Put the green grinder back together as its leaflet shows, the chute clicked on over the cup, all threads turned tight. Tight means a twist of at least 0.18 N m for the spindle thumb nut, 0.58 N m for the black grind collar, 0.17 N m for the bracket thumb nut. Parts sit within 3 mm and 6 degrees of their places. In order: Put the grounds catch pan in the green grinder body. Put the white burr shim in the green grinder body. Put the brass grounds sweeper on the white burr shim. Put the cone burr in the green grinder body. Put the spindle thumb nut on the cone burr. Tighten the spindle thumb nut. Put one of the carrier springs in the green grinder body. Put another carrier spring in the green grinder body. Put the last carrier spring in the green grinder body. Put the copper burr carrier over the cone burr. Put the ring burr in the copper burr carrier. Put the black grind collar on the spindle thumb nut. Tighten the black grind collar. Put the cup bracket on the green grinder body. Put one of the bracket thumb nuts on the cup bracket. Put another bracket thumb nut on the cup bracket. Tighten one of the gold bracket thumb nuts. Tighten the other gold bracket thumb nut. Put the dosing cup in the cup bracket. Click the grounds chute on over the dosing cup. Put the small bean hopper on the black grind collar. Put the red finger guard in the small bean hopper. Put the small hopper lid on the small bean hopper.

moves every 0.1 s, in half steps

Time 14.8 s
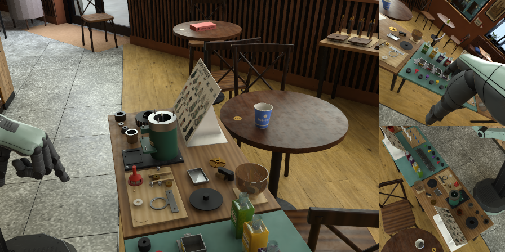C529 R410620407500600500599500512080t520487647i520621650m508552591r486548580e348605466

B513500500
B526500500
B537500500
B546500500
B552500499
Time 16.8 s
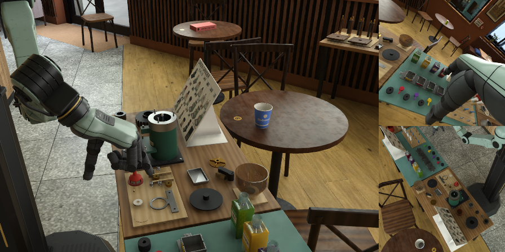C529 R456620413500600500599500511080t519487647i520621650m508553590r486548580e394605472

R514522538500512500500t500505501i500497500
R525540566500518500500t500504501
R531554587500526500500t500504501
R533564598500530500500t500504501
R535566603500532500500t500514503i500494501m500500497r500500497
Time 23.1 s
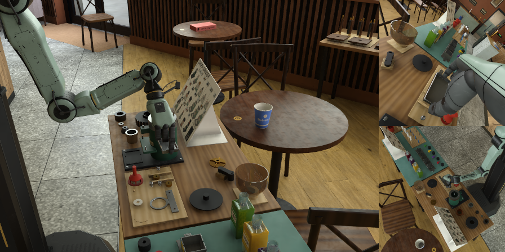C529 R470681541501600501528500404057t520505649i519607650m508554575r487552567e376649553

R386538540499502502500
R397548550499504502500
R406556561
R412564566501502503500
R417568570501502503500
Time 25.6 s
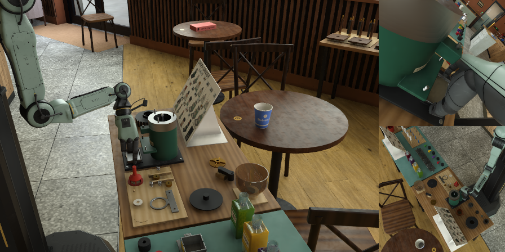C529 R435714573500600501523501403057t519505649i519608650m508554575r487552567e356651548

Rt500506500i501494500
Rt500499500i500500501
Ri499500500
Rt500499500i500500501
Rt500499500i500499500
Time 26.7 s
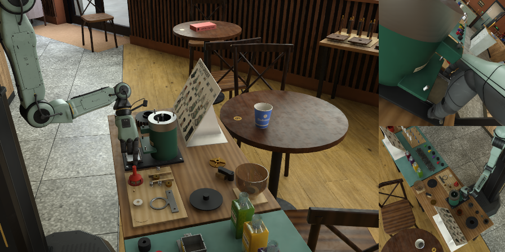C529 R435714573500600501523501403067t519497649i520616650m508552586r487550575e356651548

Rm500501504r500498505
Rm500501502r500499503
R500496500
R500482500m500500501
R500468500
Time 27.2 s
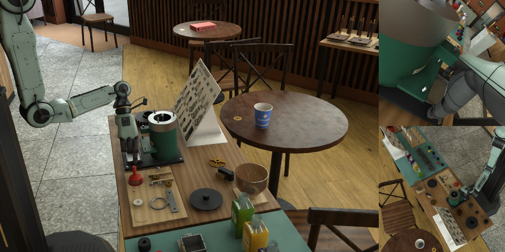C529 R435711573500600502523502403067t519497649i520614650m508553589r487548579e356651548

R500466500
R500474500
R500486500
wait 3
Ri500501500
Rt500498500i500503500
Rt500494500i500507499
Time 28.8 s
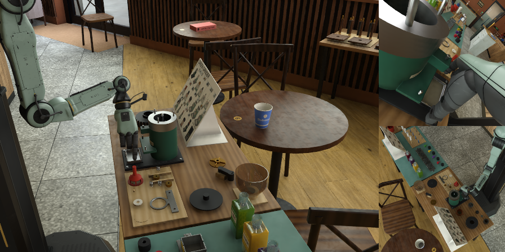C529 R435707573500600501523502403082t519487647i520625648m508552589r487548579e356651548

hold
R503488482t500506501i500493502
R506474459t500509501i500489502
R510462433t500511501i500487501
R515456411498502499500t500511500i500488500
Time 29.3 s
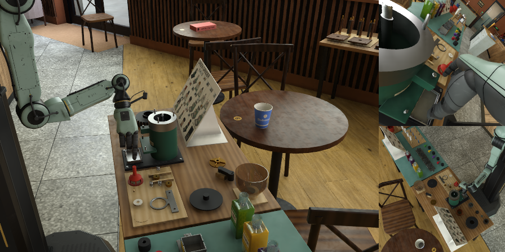C529 R436700562499600502523502403066t520497649i520612650m508552589r487548579e353651546

R519458397498504499500t500511500i500490500
R519464391t500511500i500490498
R520474389498504499500t500510498i500489492
R520484389496506498500t500510491i501489486
R520494389496506498500t501511484i502491483
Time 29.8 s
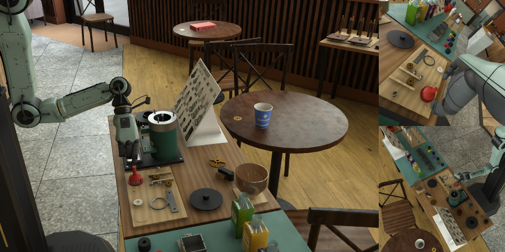C529 R442693532499600503519503402039t520515644i520594639m508552589r487548579e348650547

R520502389496506500500t502510482i502491488
R519514387496508500500t502508488i501497494
R521524385494508498500i501496498
R517540401494506498500t500501499
R513560432496506498500t500504500i501494499m500500498r500500498
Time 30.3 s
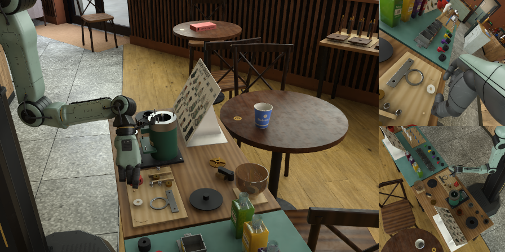C529 R446700503499600502513502401026t522524629i522586630m508552589r487548579e354651550

R506564464t500500499i500499500m500500501r500500501
R503550488t500499500m500500501r500500501
R502528501t500501500m500500501r500500501
R501512503
hold
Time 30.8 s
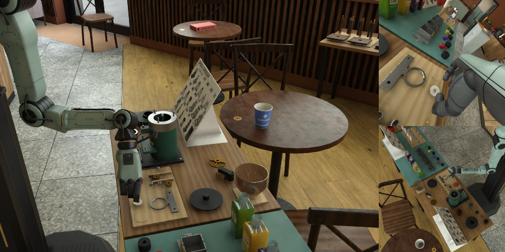C529 R447709500499600500512501401023t522527629i522585630m508552590r487548580e356651549

hold
R500500500
R500508500
R501522498
R501534498
R501538498
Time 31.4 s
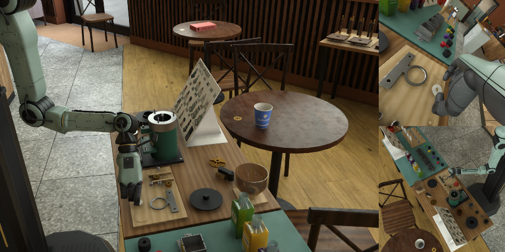C529 R447714500499600500512500401023t522527629i522585630m508552590r487548580e356651549

R501532498499500497500
R498522499
R497512501
hold
hold
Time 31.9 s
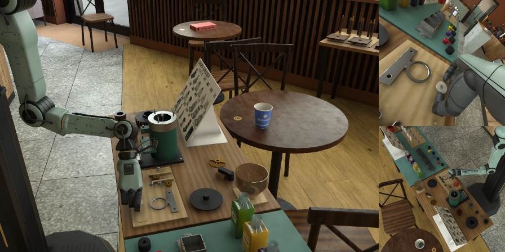C529 R447719500501600500512500401023t522527629i522585630m508552590r487548580e356651549

hold
Rt500504500i500497501
Rt500505500i500496501
Ri500495500
Ri501495500
Ri501495500
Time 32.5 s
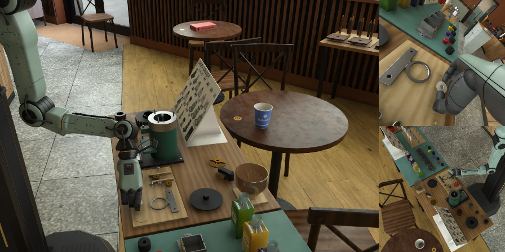C529 R447719500501600500512500401015t522532629i523580631m508552590r487548580e356651549

Rt500501500i500495500
Ri500499500
Rt501500499i500498499m500500499r500500499
Rt501502498i501497498m500500496r500500496
hold
R500494500t500504499i500496499m500500496r500500496
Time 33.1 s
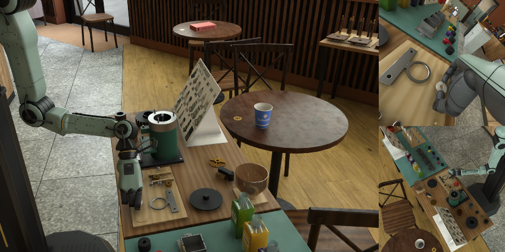C529 R447719500501600500512500401013t523533628i524577630m508552586r487549577e356651549

R500484500i500496499m500500496r500500497
R501466507500498500500m500500496r500500497
R505448519500492500500m500500496r500500497
R511430541500482500500m500500496r500501497
R515418564502474501500
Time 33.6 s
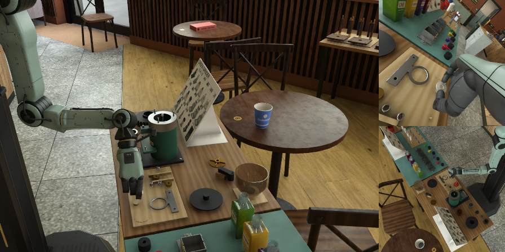C529 R448707504501600500519499402012t523534629i523577631m508553581r487549572e353651550

R517412579501468503500m500501497r500501498
R520412584499464502500
R522416587502462501500t499502499r500501498
R523420592502462501500
R523426596502460501500
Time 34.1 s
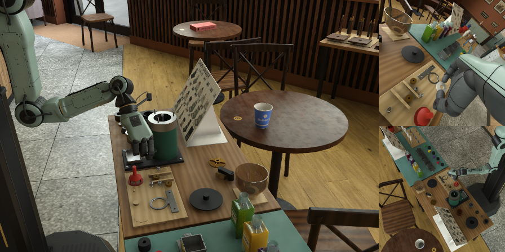C529 R454684527501600499550499413013t522534629i523578631m508554578r487550569e352651549

R525434603504456502500
R527444608504454502500
R529454614503452499500
R530464616503450499500
R529474618502450501500
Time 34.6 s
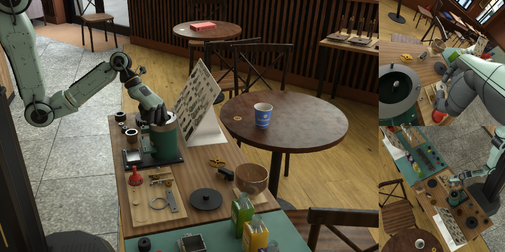C529 R461669557501600499582499443013t522534629i523578631m508554578r487551569e359651550

R527482613502452501500
R524492599502458501500
R518504572504470500500
R511516537504484500500
R504520512
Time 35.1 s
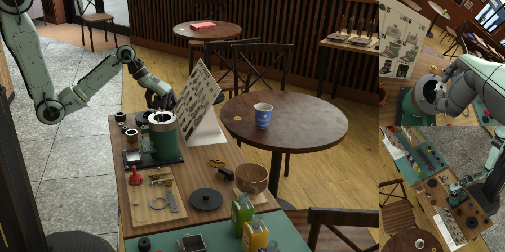C529 R466668579501600500596499471013t522534629i523578631m508554578r487551569e366651553

hold
hold
hold
R500506500500498494500
R498512499498498490500
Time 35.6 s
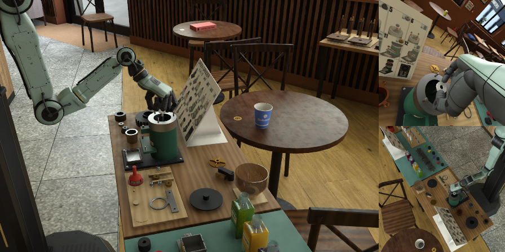C529 R467670580502600500596498472013t522534629i523578631m508554578r487551569e364651552

R496514498499498493500
R498516499
R501518498
R500518500
R500516500
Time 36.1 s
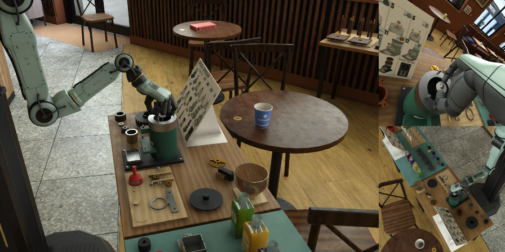C529 R466674580505600500596495473013t522534629i523578631m508554578r487551569e360651550

R500514500
R500508500
hold
hold
R500500500t499501499i501496498
Rt500501500i500499500
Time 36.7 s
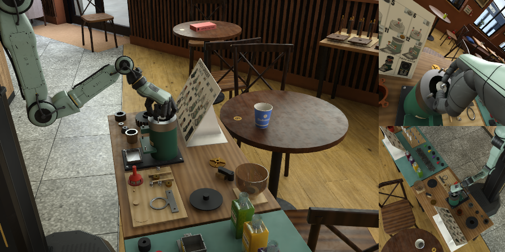C529 R466677580505600500596495473013t522534629i523578631m508554578r487551569e359651550

Rt500499500i500501500
hold
Rt500498500i500502500
Rt500497500i499503500m500499502r500499502
Rt500494500i499506499m500499506r500498506
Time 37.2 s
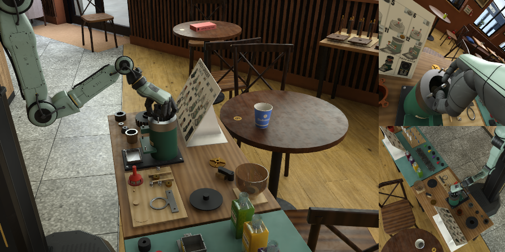C529 R466677580505600500596495473016t522532629i523580631m508553578r487550569e359651550

Rt500496500m500500507r500498507
Rt500497500m500500507r500499507
Rm500500506r500500505
hold
R500500500m500500503r500500502
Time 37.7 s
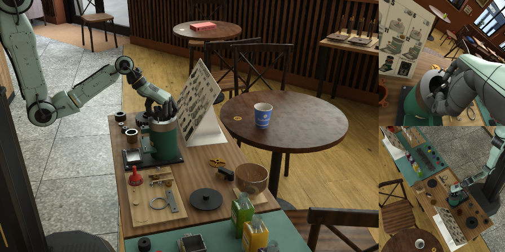C529 R466676580505600500596495473022t522528628i522585630m508552588r487548579e359651550

hold
hold
R500496500
R500476500
R507458499498498499500
R543458490497486501500
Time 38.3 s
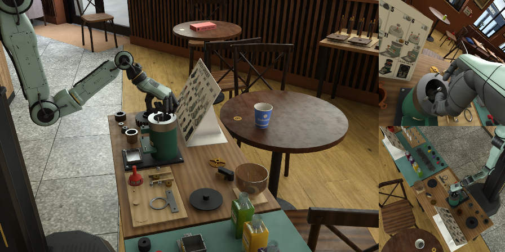C529 R468670579506600499597494475022t522527629i522585630m508553589r487548579e361651551

R585470479498470504500
R610492470498462504500
R620512467499458502500
R612532470499460502500
R600548472500464500500
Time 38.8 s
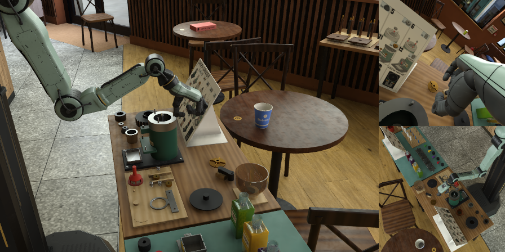C529 R497673571502600499599498512022t522527629i522585630m508553589r487548579e385647553

R585562477500468500500
R573570480500474500500
R565574484501478498500
R556572484501480498500
R548570488501482498500
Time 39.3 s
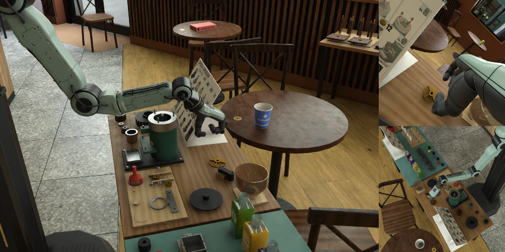C529 R516692566500600500594500535022t522527629i522585630m508553589r487548579e402641550

R541572489501486498500
R532576491501488498500
R524578495501492498500
R512564498501496498500
R502544501
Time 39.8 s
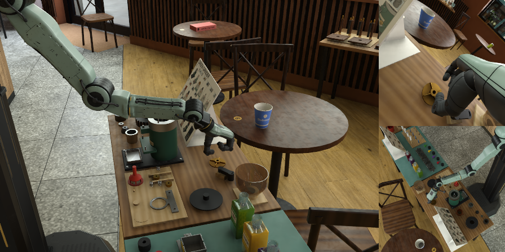C529 R523710564500600500591500543022t522527629i522585630m508553589r487548579e414634548

R499522502
R499508502
R499502502500500500500
hold
R500502500t500501500i500499500
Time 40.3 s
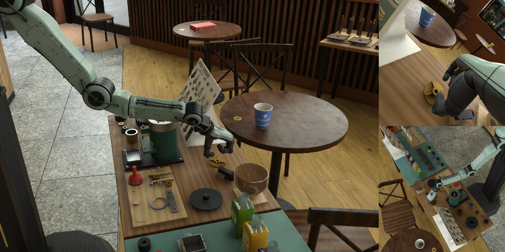C529 R523712565500600500591500542022t522527629i522585630m508553589r487548579e414634548

R499514497
R497528497t500504499i500497499m500500497r500500498
R497536497t500501500i500500501m500500501r500500501
R498538499t500502500i500498500m500500499r500500499
R500530500500502500500t500499501i500500501m500500502r500500501
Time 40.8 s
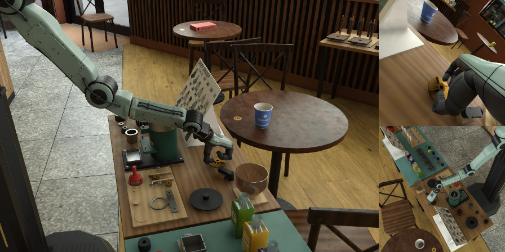C529 R523720564500600500591500542019t522530629i523583630m508553589r487548579e417632548

R500518500t500500501
R500508500t500499500
R497504501t500500499i500501500
hold
hold
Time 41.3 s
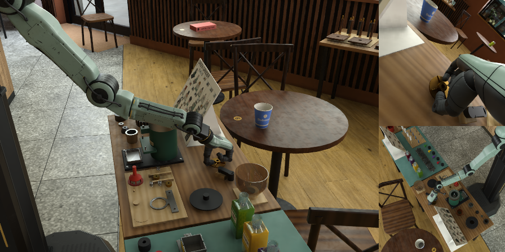C529 R523722564500600500591500542019t522529628i523582630m508553590r487548579e418631548

Rt500501501i500500501
Rt500504501i500496501
hold
Rt500504500i500496501
Rt500503499i501495500
hold
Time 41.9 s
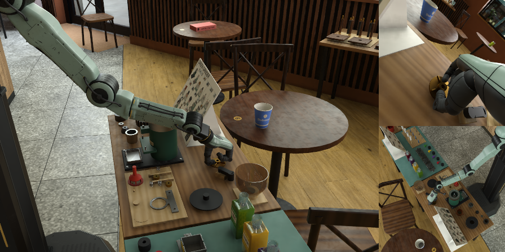C529 R523721564500600500591500542012t522534629i523578630m508553590r487548579e418631548

R498504499t500499500i501495501
Rt500497500i500496501
Rt500500499i500499500m500500499
Rt500504498i500498498m500500497r500500498
Rt501508498i501496498m500499496r500500496
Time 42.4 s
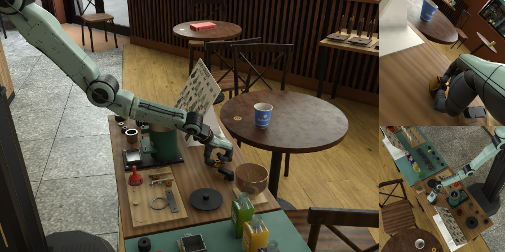C529 R523722564500600500591500542009t522534628i524574629m508553588r487548578e418631548

Ri501495498m500500496
Rt501506498i501494498m500500496r500500496
R500492500t500506498i501493498m500500496r500500497
R500478500t500506498m500500496r500500497
R498454499t500503499i501495498m500500496r500501497
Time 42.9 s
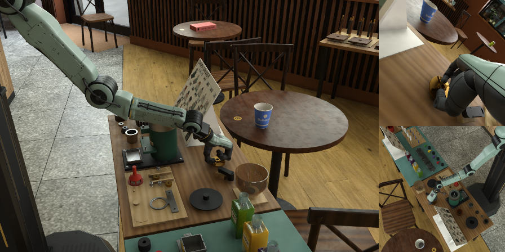C529 R523719564500600500591500542008t523536628i524574631m508552582r487548573e417632548

R492432499498502499500t500501499i500497498m500500496r500501497
R483428495500506500500t500502499i500496498m500500497r500501497
R471436492500510500500t500503499i501495498m500501497
R463440489499512502500t500504498r500501498
R460440488499512502500t500505498i501493497m500501498
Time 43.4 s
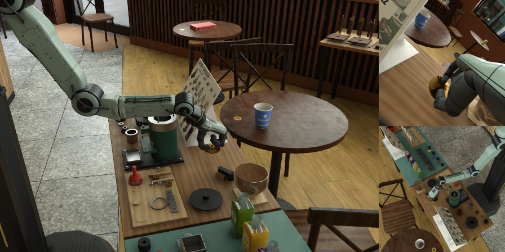C529 R515701562501600500594500534008t523536629i524574631m508553577r487550569e404640548

R453438487500514500500r499501498
R445436486502516501500t500506497i501492496r499502499
R438432487501520503500
R431430493499524502500
R426430502499526502500
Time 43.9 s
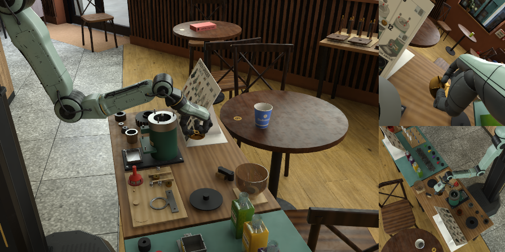C529 R499683559501600500599499516008t523536628i524574631m508554576r486552568e387646549

R415430517499530502500
R406432533499534502500
R403442551501536503500
R406452565501536503500
R420466569500532504500
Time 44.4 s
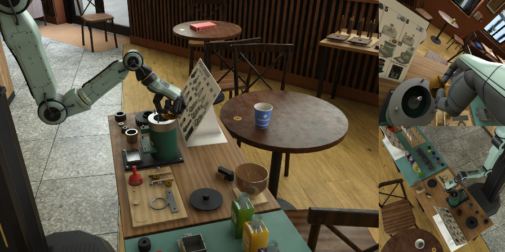C529 R474667572502600500599498484008t523536628i524574631m508554576r486552568e370650552

R437480563500528504500
R462500540499518502500
R482514518
R495514507501502503500
hold
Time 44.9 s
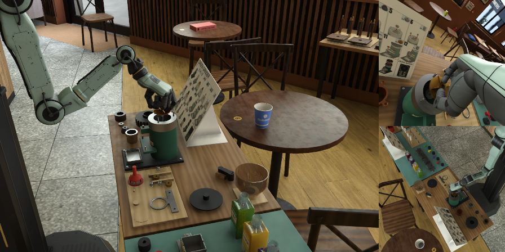C529 R466668579501600500596499472008t523536628i524574631m508554576r486552568e366651553

hold
hold
R498504504493500497500
R498510506488500493500
R497516503492498494500
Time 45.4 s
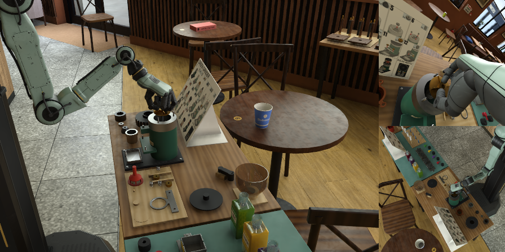C529 R466669580503600495596495473008t523536628i524574631m508554576r486552568e365651553

R497518501
R500520500
R500518500
R500518500t499505498
R500516500
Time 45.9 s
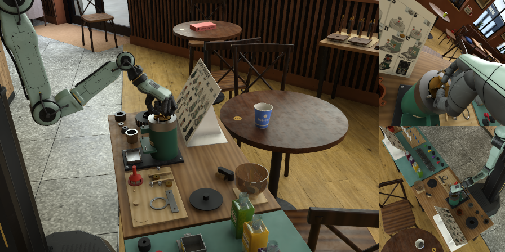C529 R466675580504600494596495473008t522536628i524574631m508554576r486552568e362651551

R500508500
hold
hold
R500500500t500502499i501496498
Rt501500500i500499500
Rt500499500i500501500
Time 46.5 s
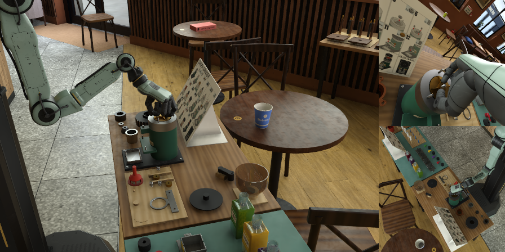C529 R466676580504600494596495473009t522536629i524574631m508554576r486552568e362651551

hold
Rt500498500i500503500m500500502r500499502
Rt500494501i499507500m500499507r500498506
Rt500496500m500500507
Rt500498500m500500507r500499506
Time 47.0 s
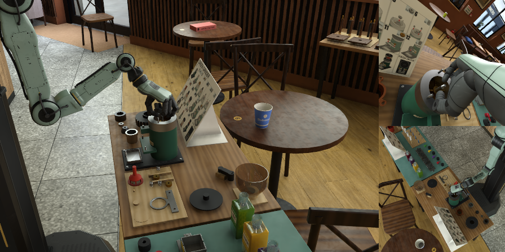C529 R466675580504600494596495473016t522531629i523581631m508553583r486550573e362651551

Rm500500507r501499506
Rr501499505
Rm500499504r501499504
Rm500500502r500499502
hold
hold
